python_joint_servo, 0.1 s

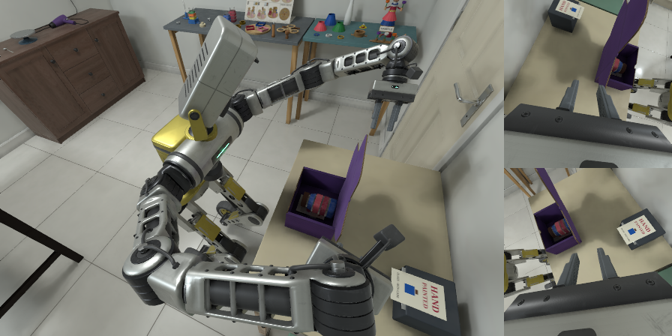R joints 125 38 -107 56 -36 89 -57, 541 -198 1052, 11 63 -77, 98 -17 0, 34. L joints 112 40 -80 53 -55 99 -53, 541 227 1051, 11 -63 -77, -98 -18 1, 34. Torso joints 220. Base. Camera 466 -413 1502, -33 56 -76, 88 47 -5
right.servo_j([2.180, 0.663, -1.866, 0.971, -0.620, 1.556, -0.996])
right.gripper.move(0.034)
left.servo_j([1.963, 0.700, -1.392, 0.923, -0.954, 1.731, -0.921])
left.gripper.move(0.034)
torso.move(0.220)
base.move(0.000, 0.000, 0.000)

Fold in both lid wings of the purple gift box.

right.servo_j([2.178, 0.661, -1.866, 0.969, -0.621, 1.555, -0.997])
left.servo_j([1.963, 0.699, -1.393, 0.921, -0.955, 1.731, -0.922])
base.move(-0.047, 0.000, 0.043)
